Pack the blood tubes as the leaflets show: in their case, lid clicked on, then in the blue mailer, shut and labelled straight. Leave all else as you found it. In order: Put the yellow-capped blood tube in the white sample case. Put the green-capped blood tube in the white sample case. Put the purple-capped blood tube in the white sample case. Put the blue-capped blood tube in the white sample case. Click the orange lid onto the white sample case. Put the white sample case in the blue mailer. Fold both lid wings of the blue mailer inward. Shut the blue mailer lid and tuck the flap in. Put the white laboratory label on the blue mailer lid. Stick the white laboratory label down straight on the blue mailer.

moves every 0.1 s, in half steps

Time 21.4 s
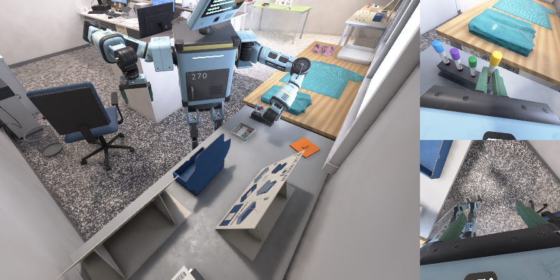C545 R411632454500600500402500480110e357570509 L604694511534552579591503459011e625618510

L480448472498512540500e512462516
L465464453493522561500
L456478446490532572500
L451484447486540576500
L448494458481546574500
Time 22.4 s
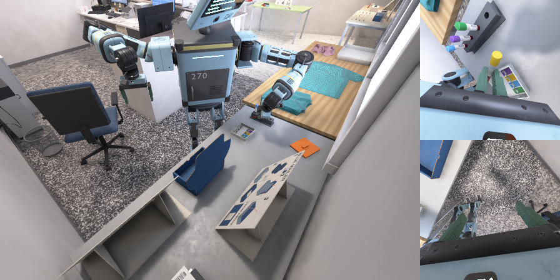C545 R411632454500600500402500480110e357570509 L575690492489588547484545412011e630612519

L416546488470554568500
L414554486466552564500
L427558488468544554500
L447554489471534540500
L472534493482518522500
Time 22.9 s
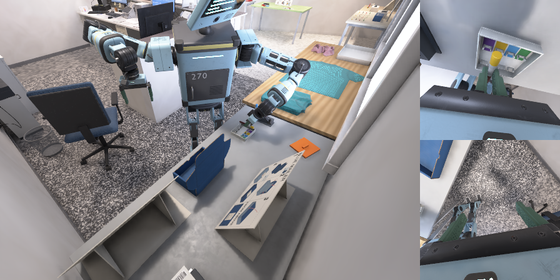C545 R411632454500600500402500480110e357570509 L557704489462587533436501423011e629623519

L490512498
L500502500500500500500
hold
L500504500
L494520500
L492534497500502500500
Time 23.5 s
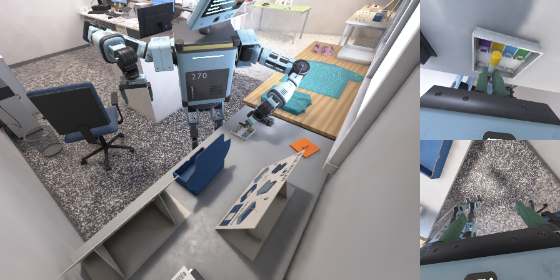C545 R411632454500600500402500480110e357570509 L556705489462587532436500423011e628625518

L493536498499502499500e488512481
L496532498
L499526499
L500522500
L500512500
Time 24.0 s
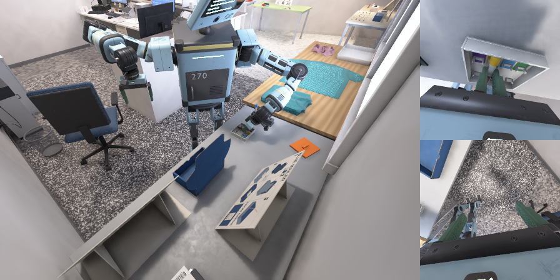C545 R411632454500600500402500480110e357570509 L555714489463587532435500424011e625628515

L500504500500500500510
L500500500500500500506
hold
hold
hold
hold
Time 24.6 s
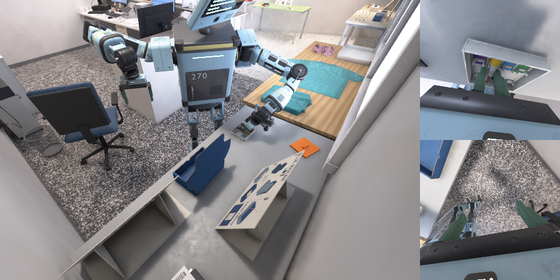C545 R411632454500600500402500480110e357570509 L555715489463587532435500424017e625628515

L500480500
L501460499
L506448500504496496500
L511448506510488488500
L526456511520470468500
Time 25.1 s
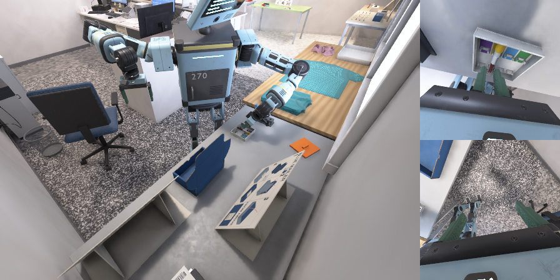C545 R411632454500600500402500480110e357570509 L556706489464587533437504422017e628624517

L542468516528454450500e499468487
L545478516529448440500e492472477
L541484512528446439513e489480470
L536488510524444437500e483486464
L532490508523444436500
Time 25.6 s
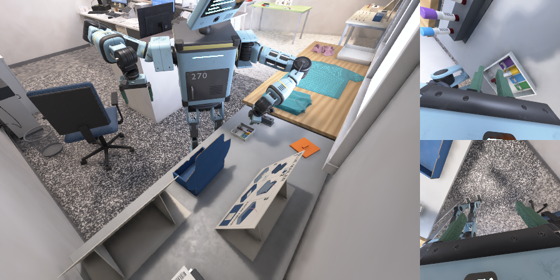C545 R411633454500600500402500480110e357570509 L567698493493589546497545411030e626617511

L529488505523446436500
L529490508523448436500
L534492510523450433500
L539492513523452430500e472498461
L550492519520456427500e476496468
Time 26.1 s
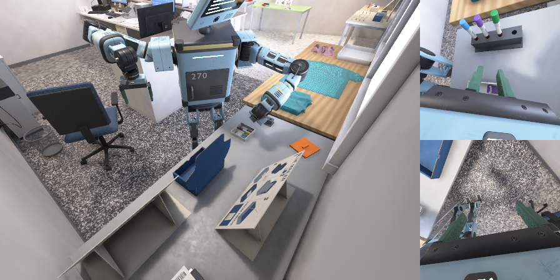C545 R411632454500600500402500480110e357570509 L576696495518573566566541437030e619617500

L560492527519462426500
L561496534514472433500
L554500535509480442500
L533502521503490465500
hold
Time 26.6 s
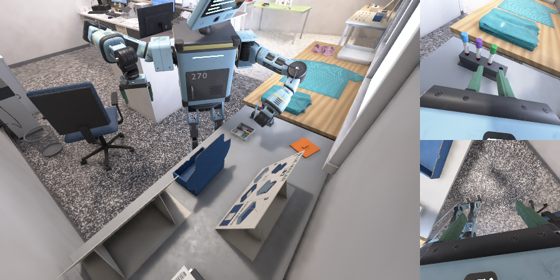C545 R411632454500600500402500480110e357570509 L590695503534550579592501460030e616618498

L500500500
L500500500500500500500
L501502504
L509514524
L516528547
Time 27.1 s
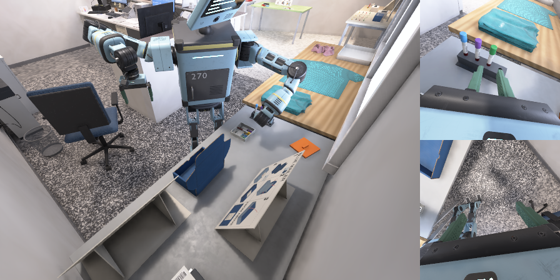C545 R411632454500600500402500480110e357570509 L591696505535550579592500460030e617619499

L519532550e516510523
L517528545e512508519
L514522536
L512518527
L506510516
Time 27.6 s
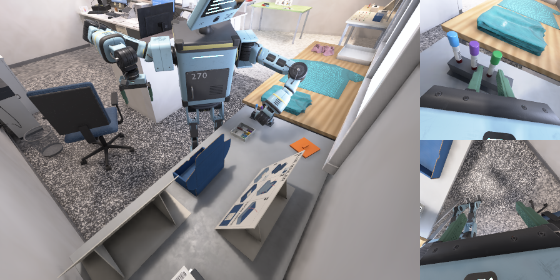C545 R411632454500600500402500480110e357570509 L595703516535550579592500460030e621621505

hold
hold
L501500499500500500469
hold
L500500500
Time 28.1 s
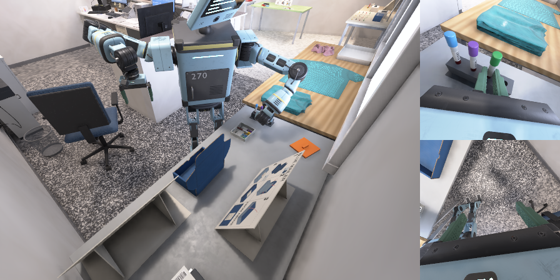C545 R411632454500600500402500480110e357570509 L596704517535550579592500460012e621622505

hold
hold
hold
L500476500
L500452500
L497438497500500503500
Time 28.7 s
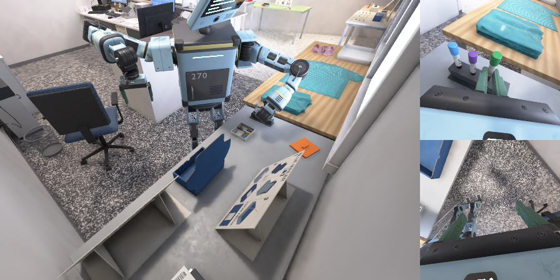C545 R411632454500600500402500480110e357570509 L596697517534551579592500460011e623619507

L493434490498504507500
L480446467492518527500e508460506
L466464442487534548500
L455480430483548559500
L452492430480558564500
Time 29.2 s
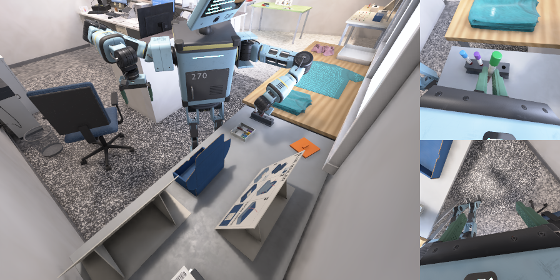C545 R411632454500600500402500480110e357570509 L587686504532572562570526434011e625609508

L449504436483564567500
L446514444487564566500e499496499
L441522451492564568500e499502499
L435526453494562571500e500514500
L428534457494558573500e499526499
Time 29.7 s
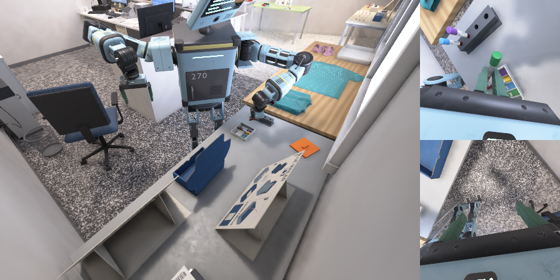C545 R411632454500600500402500480110e357570509 L571691489508591541496541409011e624610508

L418538458493556575500
L410544458488552576500
L407550458484546574500
L421550464482538563500
L443544474481528545500
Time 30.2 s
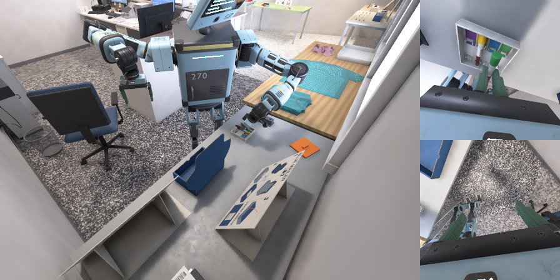C545 R411632454500600500402500480110e357570509 L548703479467588534439507421011e621623505

L471528486488514525500
hold
L501502501
L500502503500500500500
L500504500
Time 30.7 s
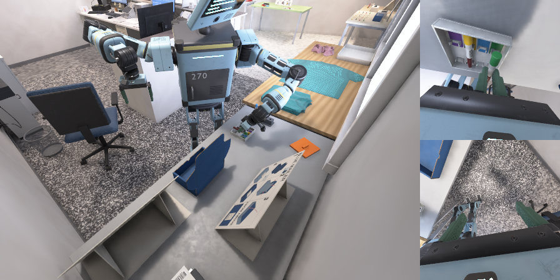C545 R411632454500600500402500480110e357570509 L546706478462587532435500424011e620626505

L497516500e492502491
L494530500
L497534500499500499500
L500530500
L500524500
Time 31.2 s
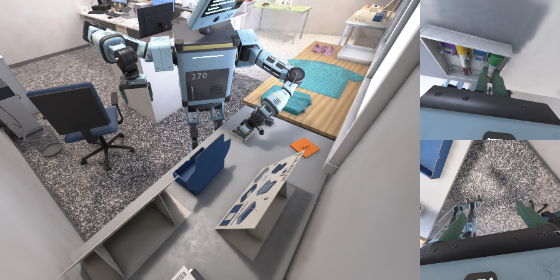C545 R411632454500600500402500480110e357570509 L545713477462587532435500424011e618629504

L500518500
L500510500
L500504500500500500510
L501502501500500500506
hold
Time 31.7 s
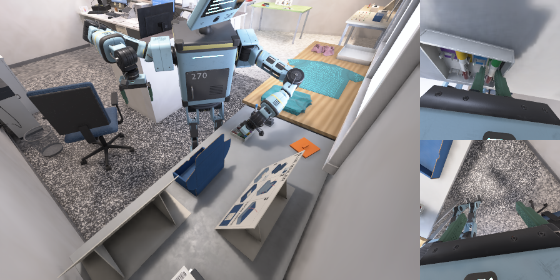C545 R411632454500600500402500480110e357570509 L545715477462587532435500424022e618630504

hold
hold
hold
hold
hold
hold
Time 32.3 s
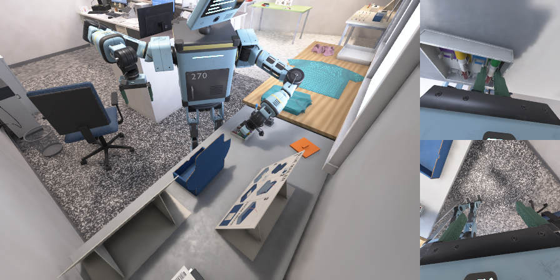C545 R411632454500600500402500480110e357570509 L546715477462587532435500424018e618630504

L501482501
L501460501501500499500
L503446503504498496500
L508446509507492490500e511464500
L526454522518474472500
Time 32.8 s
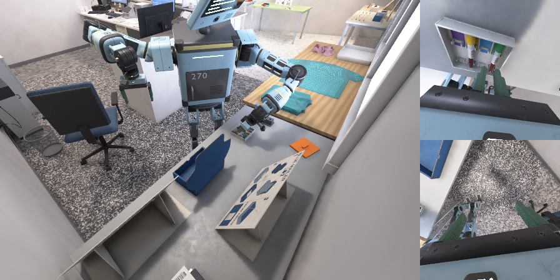C545 R411632454500600500402500480110e357570509 L546705479464587533438504422017e620625505

L545464534529458454500
L552474536529450443500
L552480533527448437513
L548484529525446436500e490470480
L546486523521446434500
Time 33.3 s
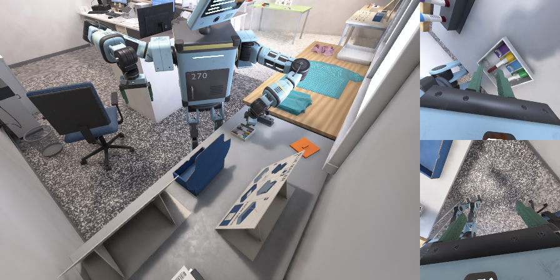C545 R411632454500600500402500480110e357570509 L560697488492589546493545411030e621616503

L543486523520446433500
L541488527521448432500
L544490530521450432500
L544490536520452430500e477494472
L545492543519454426500e478496474
